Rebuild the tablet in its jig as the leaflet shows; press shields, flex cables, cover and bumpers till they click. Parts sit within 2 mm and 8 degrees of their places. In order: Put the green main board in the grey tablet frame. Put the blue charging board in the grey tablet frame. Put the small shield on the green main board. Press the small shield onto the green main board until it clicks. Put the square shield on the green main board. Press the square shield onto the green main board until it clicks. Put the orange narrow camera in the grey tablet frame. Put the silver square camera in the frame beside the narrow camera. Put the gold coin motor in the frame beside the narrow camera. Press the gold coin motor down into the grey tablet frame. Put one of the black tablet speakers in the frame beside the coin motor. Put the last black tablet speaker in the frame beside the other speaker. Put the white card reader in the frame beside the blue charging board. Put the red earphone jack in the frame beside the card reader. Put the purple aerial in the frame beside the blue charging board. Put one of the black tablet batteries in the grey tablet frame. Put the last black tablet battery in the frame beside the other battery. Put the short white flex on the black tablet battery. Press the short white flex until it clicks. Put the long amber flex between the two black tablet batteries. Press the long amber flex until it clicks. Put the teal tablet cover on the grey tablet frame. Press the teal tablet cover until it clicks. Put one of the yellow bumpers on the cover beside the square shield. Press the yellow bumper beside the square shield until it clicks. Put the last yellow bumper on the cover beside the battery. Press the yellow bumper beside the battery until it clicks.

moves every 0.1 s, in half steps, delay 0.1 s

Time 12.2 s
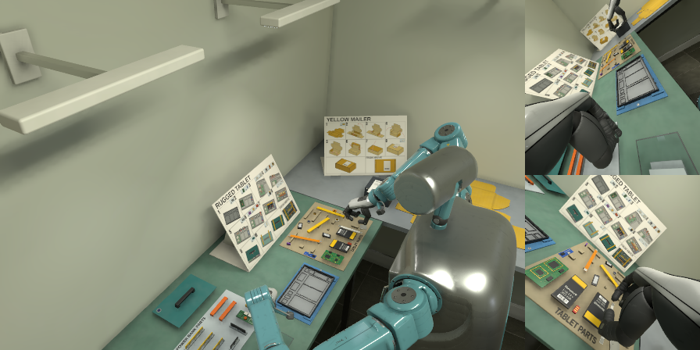C533 R591759564499600501417499556008t517530606i518564608m506543574e672673573 L504766459500600500487500401000t521456580i518453624m506457574e517705368

R516502537506518503500e543548495
R516506535506520503500e546560494
R513512529501520504500e540578489
R505518517499518504500e532592489 Le498508500
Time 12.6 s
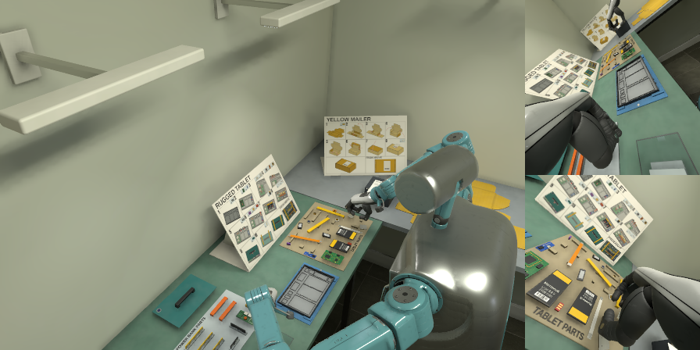C533 R595759572497600505425495566008t517530606i518564608m506543574e681686572 L504766459500600500487500401000t521456580i518453624m506457574e517704368

R495524503496514501500e516602489
R478528484494508501500e495610491
R465524470494504499500e477606494
R451520455492496499500e456602495
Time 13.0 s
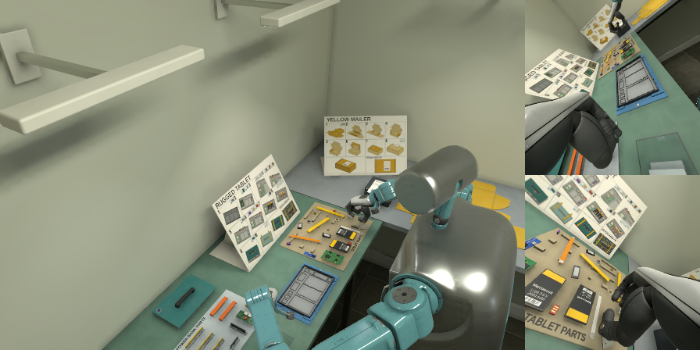C533 R592765571496600501432496573008t517530606i518564608m506543574e681708570 L504766459500600500487500401000t521456580i518453624m506457574e517705368

R438514445494490499500e440592496
R431508438494484499500e428580496
R430496435498480498500e419566497
R435490438500480498500e419548497
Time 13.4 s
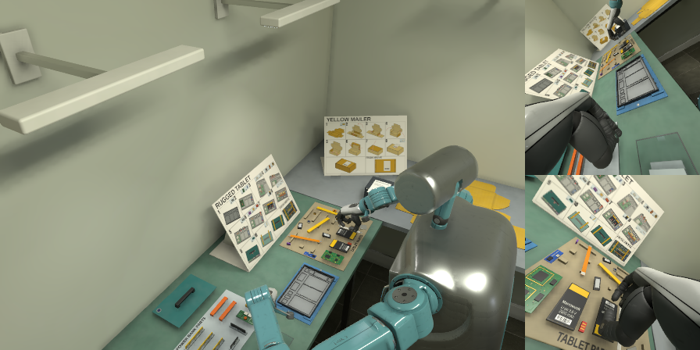C533 R579767559497600497426500567008t517530606i518564608m506543574e666725569 L504766459500600500487500401000t521456580i518453624m506457574e517705368

R443486442502480498500e423534497
R454484450502482498500e434522497
R464486459504484499500e446514497
R476490474502488498500e464508498
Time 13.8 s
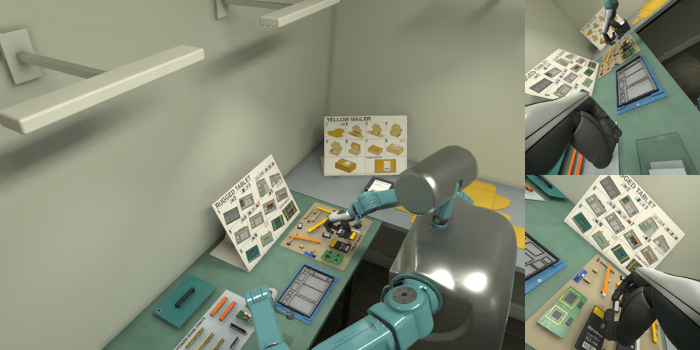C533 R568764548499600498417500556008t517530606i518564608m506543574e652731568 L504766459500600500487500401000t521456580i518453624m506457574e517705368

R486494486502494500500e480504499
hold
hold
hold
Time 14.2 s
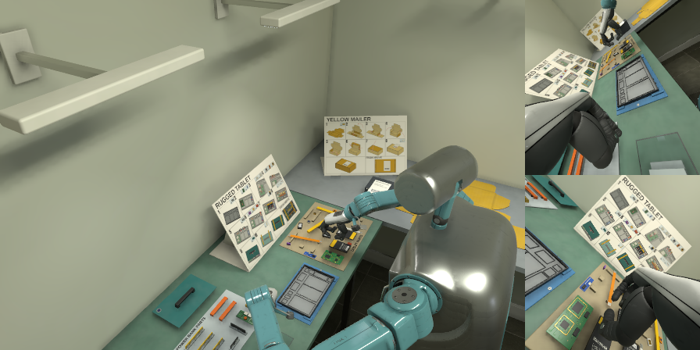C533 R565763545500600500415500553008t517530606i518564608m506543574e649731568 L504766459500600500487500401000t521456580i518453624m506457574e517705368

R502524500
R502548500
R500560500
R500556500498500498500
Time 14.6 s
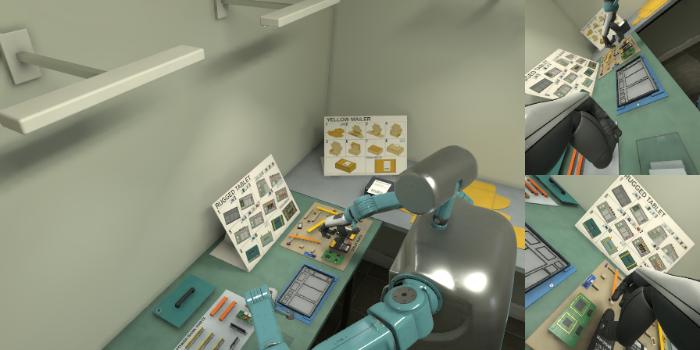C533 R566769545500600500415500553008t517530606i518564608m506543574e651734566 L504766459500600500487500401000t521456580i518453624m506457574e517705368

R500536498
R500512500500500500500
hold
hold
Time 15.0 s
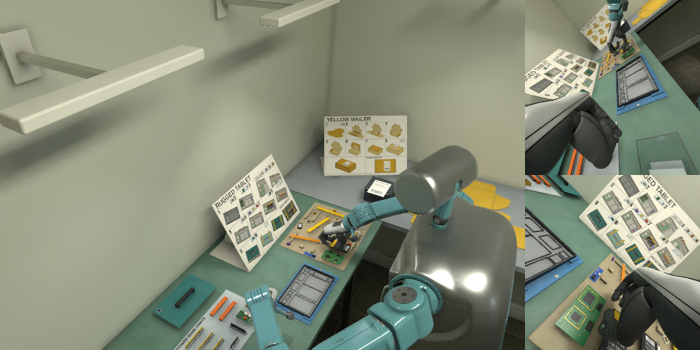C533 R566775545501600499415501553008t517530606i518564608m506543574e652735565 L504766459500600500487500401000t521456580i518453624m506457574e517705368

R500500500
R497506495
R492516488
R492524487502500500500
R495526493
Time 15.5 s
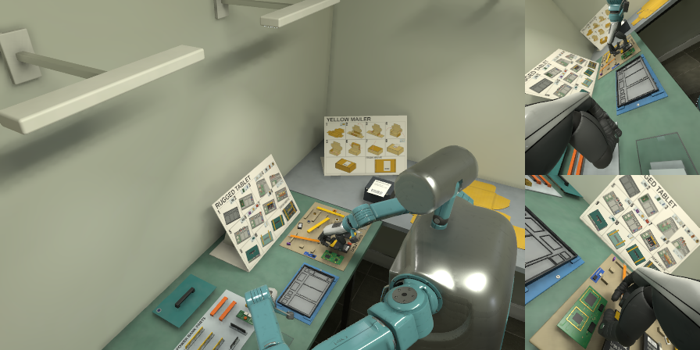C533 R565777544500600500415501552008t517530606i518564608m506543574e651737564 L504766459500600500487500401000t521456580i518453624m506457574e517705368

R498520498
hold
hold
hold
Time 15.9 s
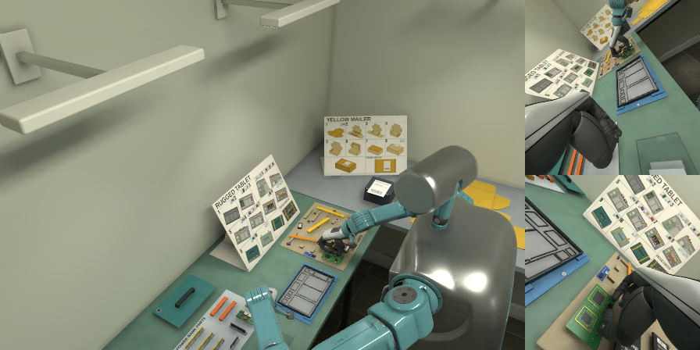C533 R564781543500600500415500553008t517530606i518564608m506543574e651738563 L504766459500600500487500401000t521456580i518453624m506457574e517705368

Rt500505501i500495500
hold
Rt500504500i500495500
Rt500502500i501495500
Ri501495500
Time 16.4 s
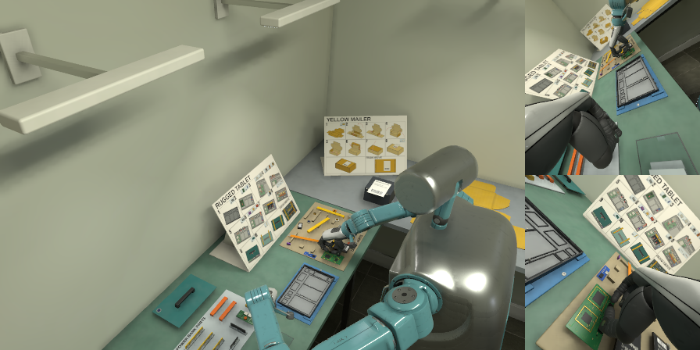C533 R564781543500600500415500553002t518534607i518559608m506543574e651738563 L504766459500600500487500401000t521456580i518453624m506457574e517705368

Rt500501500i501495500
Rt500499499i500499499
Rt500502498i500497498m500500498
Rt501504497i501496497m500500497
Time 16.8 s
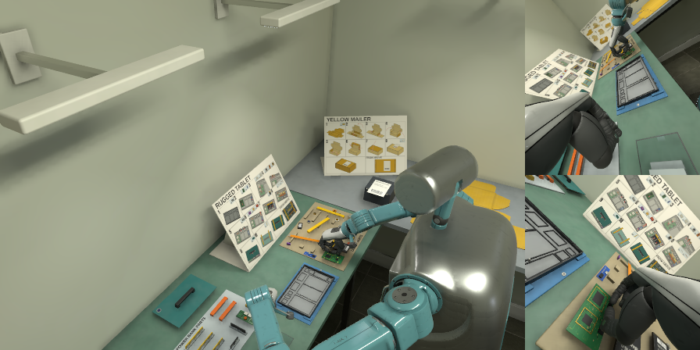C533 R564781543500600500415500553001t517534607i519556609m506543574e651738563 L504766459500600500487500401000t521456580i518453624m506457574e517705368

Rt501505497i501495497m500500497
Rt501507497i501494497m500500497
Rm500500497
Rm500500497
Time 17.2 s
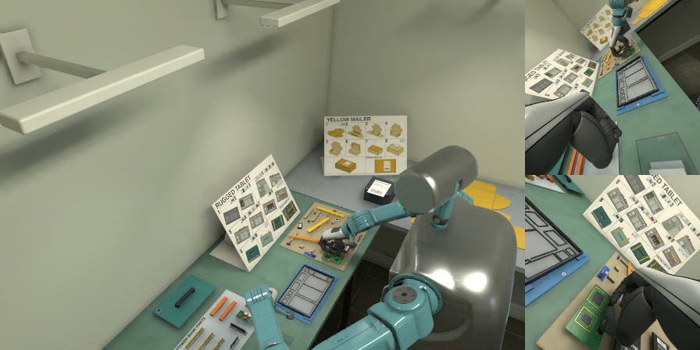C533 R564781543500600500415500553001t518534606i519556608m506543571e651738563 L504766459500600500487500401000t521456580i518453624m506457574e517705368

Rm500500497
hold
R500498500m500500497
R500484498
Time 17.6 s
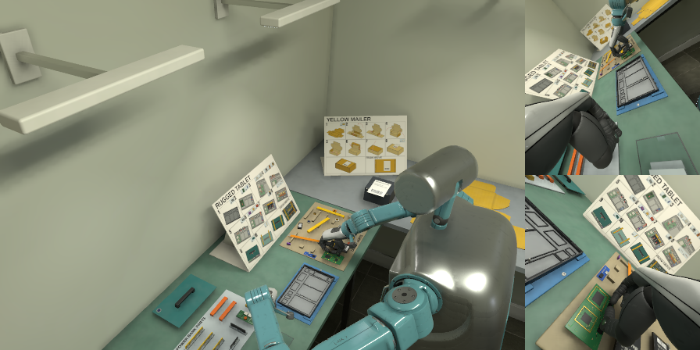C533 R564781543500600500415500553001t518534607i518556608m506543567e651738563 L504766459500600500487500401000t521456580i518453624m506457574e517705368

R495470493m500500497
R481468470
R465474443e436522481
R451484421m500501498e413532463
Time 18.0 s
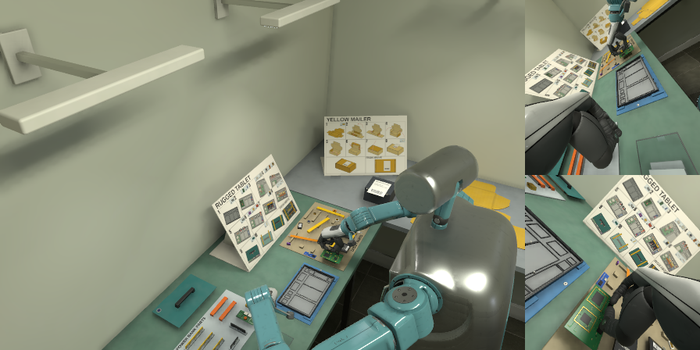C533 R561775537500600500415500553001t518534607i518556608m506543564e644740562 L504766459500600500487500401000t521456580i518453624m506457574e517705368

R441490407e400536447
R434494398e396534434
R434496396e399524428
R435500394e405516423
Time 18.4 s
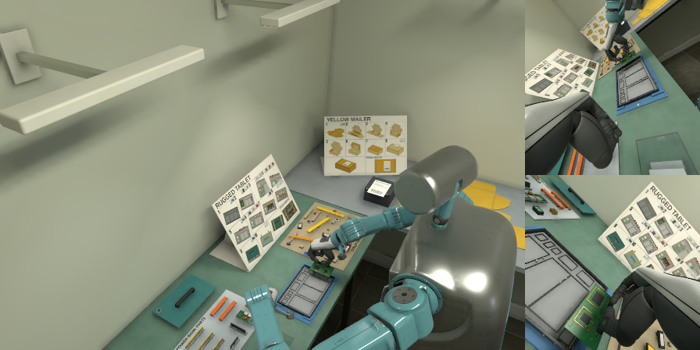C533 R547773517500600500415500553001t518534607i518556608m506544563e622746549 L504766459500600500487500401000t521456580i518453624m506457574e517705368

R436502396498502502500e412510420
R439504403e424504420
R444508411e436498424
R454514425
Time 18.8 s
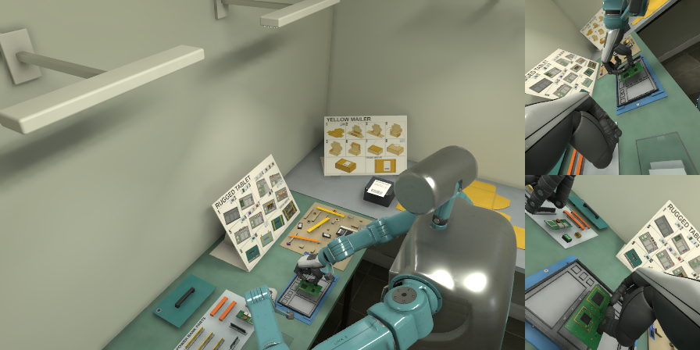C533 R535774496500600500416500554001t518534607i518556608m506544563e606747532 L504766459500600500487500401000t521456580i518453624m506457574e517705368

R467522446
R483528471
R493528491
R500518500
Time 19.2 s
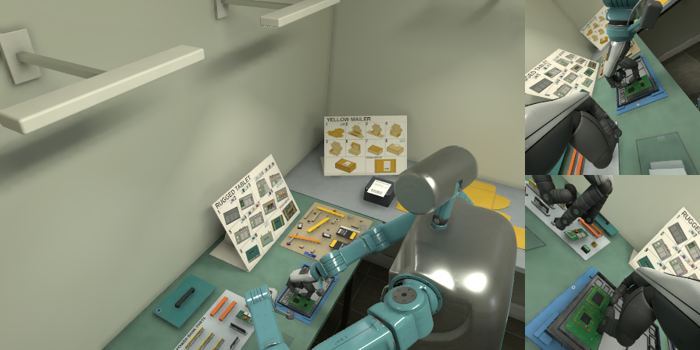C533 R530780488500600500415500553001t518534607i518556608m506544563e602748525 L504766459500600500487500401000t521456580i518453624m506457574e517705368

hold
hold
hold
R500502500498500502500
R500506500496502501500
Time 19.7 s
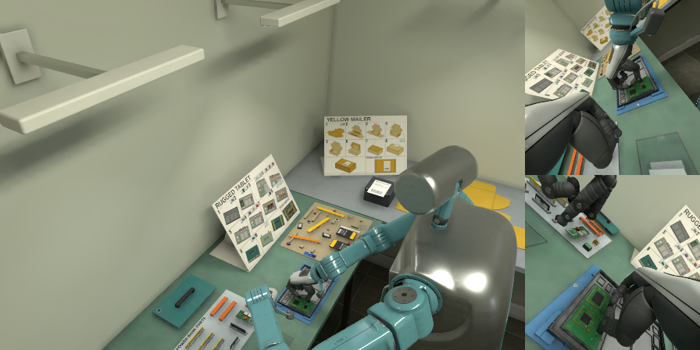C533 R530781488499600499415500553001t518534607i518556608m506544563e603748525 L504766459500600500487500401000t521456580i518453624m506457574e517705368

R500508500496502501500
R500508500496500501500t500505498i501495498
Rt500502499i500498499
Rt500499500i500501500
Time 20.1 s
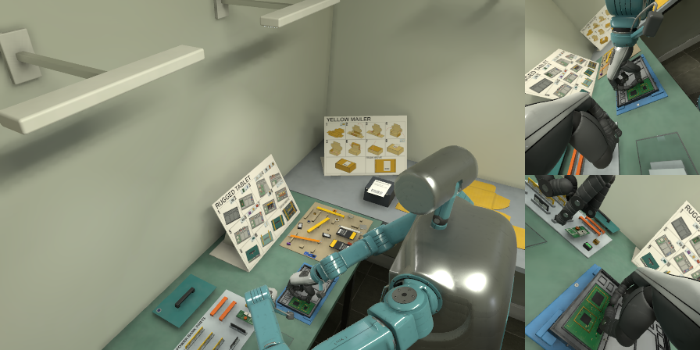C533 R530782488499600496416501554001t518534607i518556609m506544563e604749526 L504766459500600500487500401000t521456580i518453624m506457574e517705368

Rt500498500i500502500
Rt500497500i500503500
Rt500495500i499507499m500499503
Rt500498500m500499507
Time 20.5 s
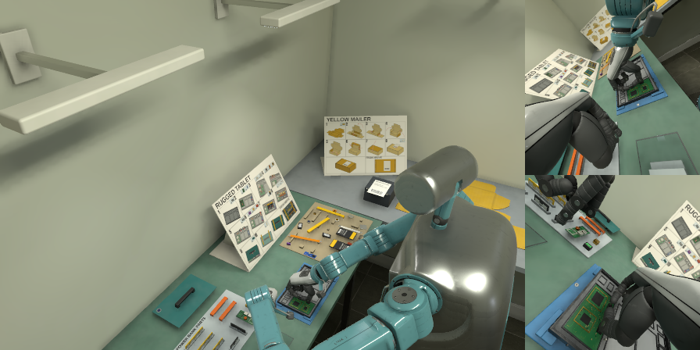C533 R530782488499600496416501554006t518531607i518560608m506544563e604749526 L504766459500600500487500401000t521456580i518453624m506457574e517705368

Rm500498507
Ri500501500m500500506
Rm500501505
Rm500501504
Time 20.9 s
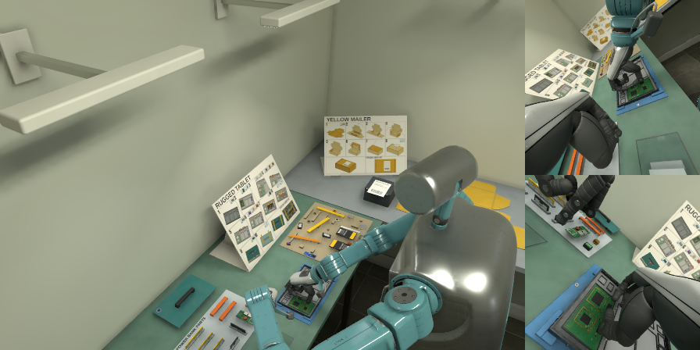C533 R530782488498600496416501554008t518530607i518564608m506543571e604749526 L504766459500600500487500401000t521456580i518453624m506457574e517705368

hold
Rm500500502
hold
R501490504i500501500
R502474511
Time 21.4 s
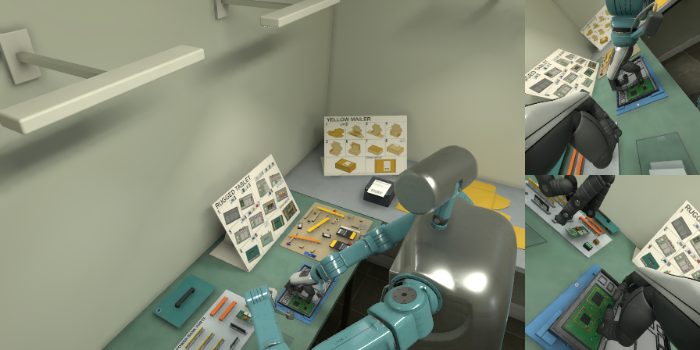C533 R530782488499600496416501554008t518530607i518564608m506543574e604749526 L504766459500600500487500401000t521456580i518453624m506457574e517705368

R510466534
R523474567502500500500e525492557
R536486597504500503500e548492579
R541492616506498503500
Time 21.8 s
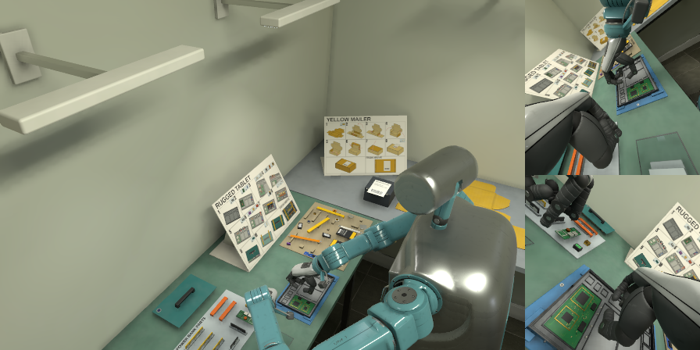C533 R533776498498600497416500554009t518530607i518564608m506543574e609748536 L504766459500600500487500401000t521456580i518453624m506457574e517705368

R544496623506498503500
R544500625506498503500
R543502619506498503500e585474575
R539502608506498503500e578470564
